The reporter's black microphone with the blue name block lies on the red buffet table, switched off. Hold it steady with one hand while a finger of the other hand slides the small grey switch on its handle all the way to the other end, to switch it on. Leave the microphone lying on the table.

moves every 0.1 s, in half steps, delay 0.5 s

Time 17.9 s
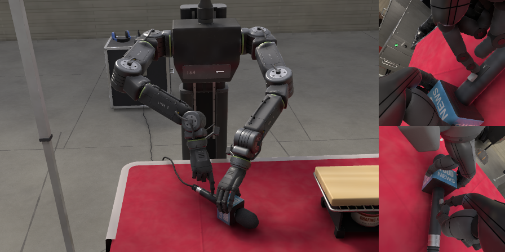C526 R504690532495599516526517405000t528565579i525594602m504533554r492532549l482531546e440616586 L523695507512598487575500567061t513497605i517423606m503423605r489423602l477422591e572628587

R491480510 Lt500494500i500503500m500501500r500501500l500501500
R486468514 Lt500501500i500499500m500499500r500499500l500499500
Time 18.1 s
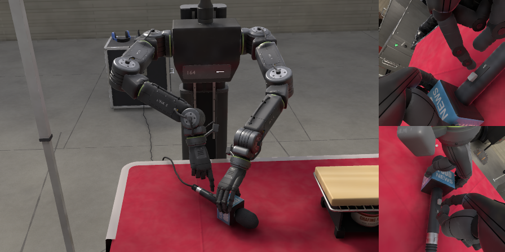C526 R503688533495599516526517405000t528565579i525594601m504533554r492532549l482531546e439615587 L523695507512598487575500566061t513497605i517423606m503423605r489423602l477422591e573628587

R482460520 Lt500501500i500499500r500498500l501500500
R477448524 Lt500501500i500498500m500498500r500498500l501500500
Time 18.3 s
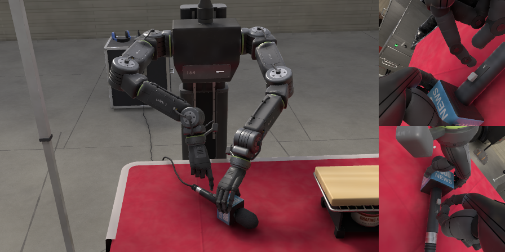C526 R503688533495599516526517405000t528565579i524593601m504533554r492532549l482531546e439615587 L523695507512598487575500566061t513497605i517423606m503423605r489423602l477422591e573627587

R472440528 L500496504t500502500i500498500m500497500r500497500l500497499
R470436529e463462515 L500486504t500506500i500494500m500494500r500493500l500493497
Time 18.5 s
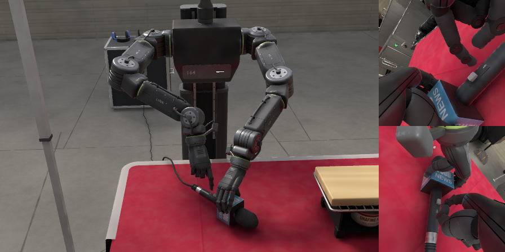C526 R503687533495599516526517405000t528565579i524593601m504533554r492532549l482531546e438614587 L523695507512598487575500566061t513497605i517423606m503423605r489423602l476423591e573627587

R469434530e463460516 L500472504t500510499i500491499m500490500r500492500l499490495
R470436529 L498452505t500509499
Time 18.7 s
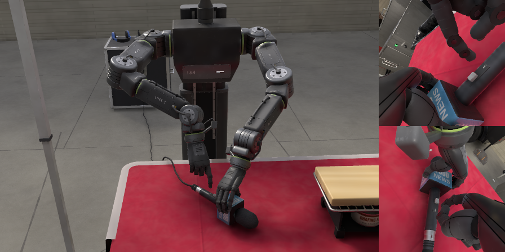C526 R502685534495599516526517405000t528565579i524593601m504533554r492532549l482531546e435612588 L523695507512598487575500567064t513498605i517422605m503422605r489422602l476422591e573627587

R471438531 L497432510i500496499r500495500l500496498
R474442527 L501412514
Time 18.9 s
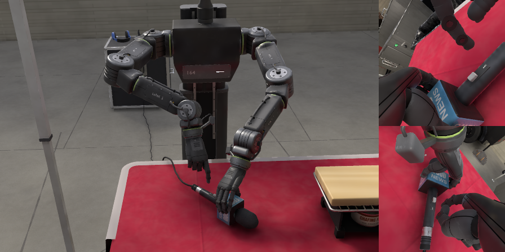C526 R500680536495599516526517405000t528565579i524593601m504533554r492532549l482531546e432610589 L523695507512598487575500567066t513499605i517421605m503421605r489421602l477422591e573627587

R477448524 L509402522
R480454521 L513398527t500501500e550436506
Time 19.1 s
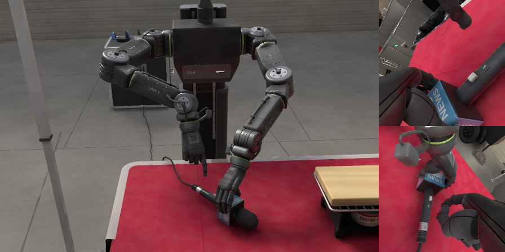C526 R497675538495599516526516405000t528565579i524593601m504533554r492532549l482531546e428606590 L523694507512598487575500567073t513503605i518417605m503417606r489417602l477417589e573626587

R484462519 L516402530e545438506
R487470516 L517418526e538450509
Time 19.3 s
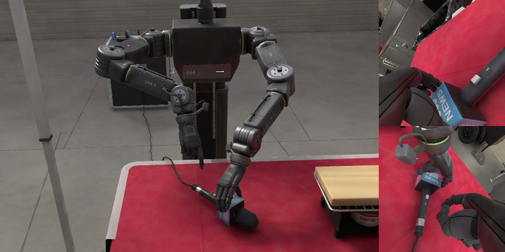C526 R495670541495599516526516405000t528565579i524593601m504533554r492532549l482531546e425603592 L522690507512598487575500567081t513509604i518412605m503411606r489413602l476413586e575623587

R492478512 L512436521e527464509
R494486507 L508460514e516478507
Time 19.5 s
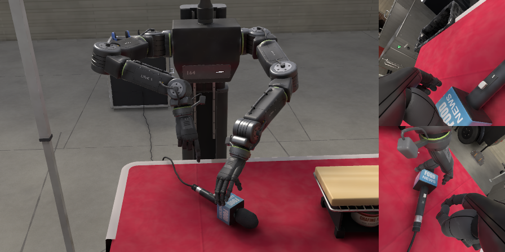C526 R492665543495599516526516405000t528565579i524593601m504533554r492532549l482531546e422601594 L522682508512598487575500567081t513510603i518411604m503410605r489410602l477412586e579619587

hold
hold
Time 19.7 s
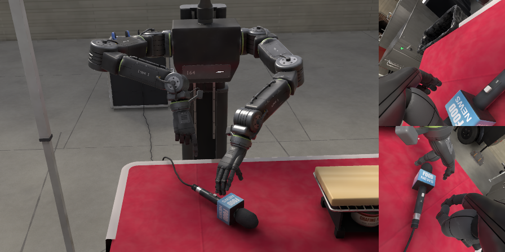C526 R491661544495599516526517405000t528565579i524593601m504533554r492532549l482531546e420599595 L523674510512598486575500567081t513510603i518411604m503410605r489410602l477412586e584613587

hold
hold
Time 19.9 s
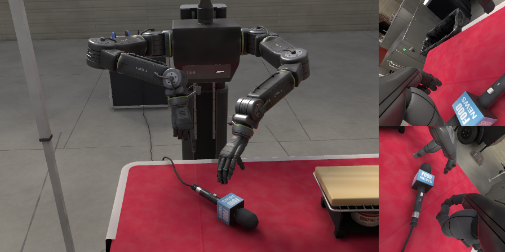C526 R490659546495599516526517405000t528565579i524593601m504533554r492532549l482531546e419598596 L525667512512598486575500567081t513511603i518411604m503410605r489410602l477412586e587609588

hold
hold
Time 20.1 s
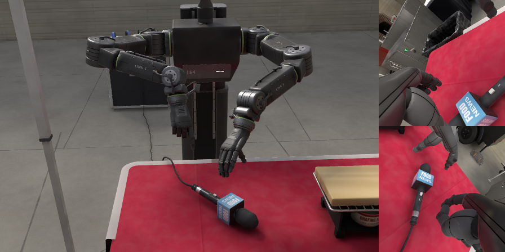C526 R489658546495599516526517405000t528565579i524593601m504533554r492532549l482531546e419598596 L525664513512598486575500567081t513511603i518411604m503410605r489410602l477412586e588608588

hold
hold
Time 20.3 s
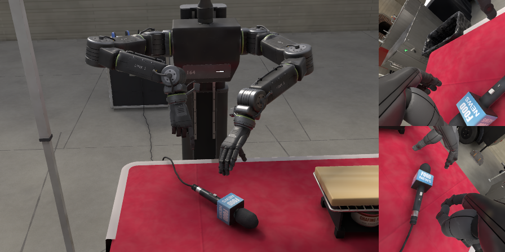C526 R489658546495599516526517405000t528565579i524593601m504533554r492532549l482531546e419598596 L526664513512598487575500567081t513511603i518411604m503410605r489410602l477412586e588607588

hold
hold
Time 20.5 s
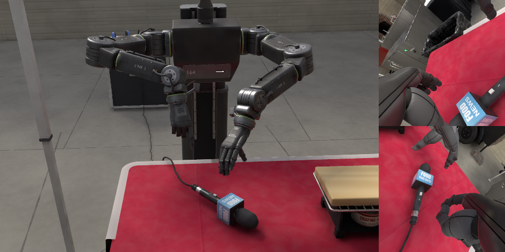C526 R489658546495599516526517405000t528565579i524593601m504533554r492532549l482531546e419598596 L526664513512598487575500567081t513511603i518411604m503410605r489410602l477412586e588607588

hold
hold
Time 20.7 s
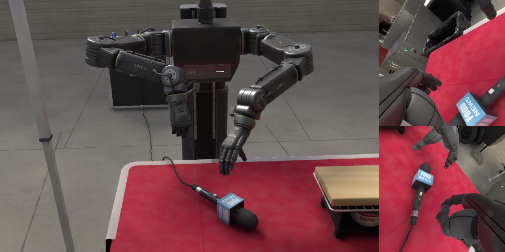C526 R489658546495599516526517405000t528565579i524593601m504533554r492532549l482531546e419598596 L526664513512598487575500567081t513511603i518411604m503410605r489410602l477412586e588607588

hold
hold
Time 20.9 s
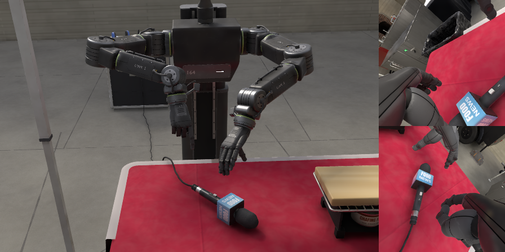C526 R489658546495599516526517405000t528565579i524593601m504533554r492532549l482531546e419598596 L526664513512598487575500567081t513511603i518411604m503410605r489410602l477412586e588607588

hold
hold
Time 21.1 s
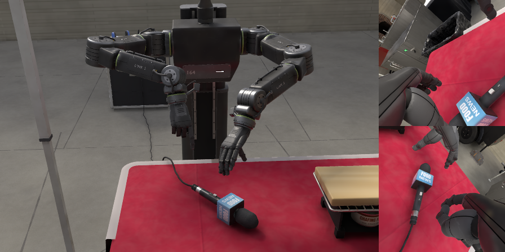C526 R489658546495599516526517405000t528565579i524593601m504533554r492532549l482531546e419598596 L526664513512598487575500567081t513511603i518411604m503410605r489410602l477412586e588607588

hold
hold
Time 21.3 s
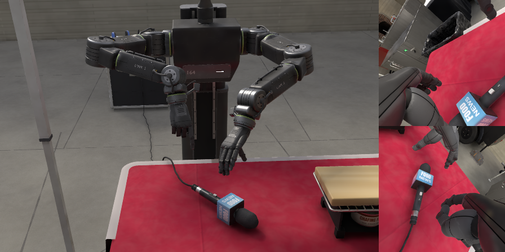C526 R489658546495599516526517405000t528565579i524593601m504533554r492532549l482531546e419598596 L526664513512598487575500567081t513511603i518411604m503410605r489410602l477412586e588607588

hold
hold
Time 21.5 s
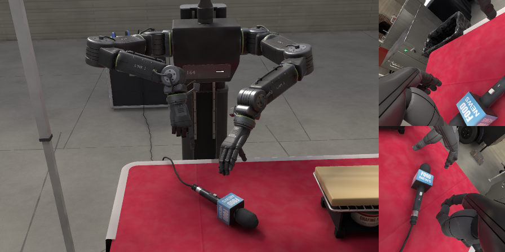C526 R489658546495599516526517405000t528565579i524593601m504533554r492532549l482531546e419598596 L526664513512598487575500567081t513511603i518411604m503410605r489410602l477412586e588607588

done
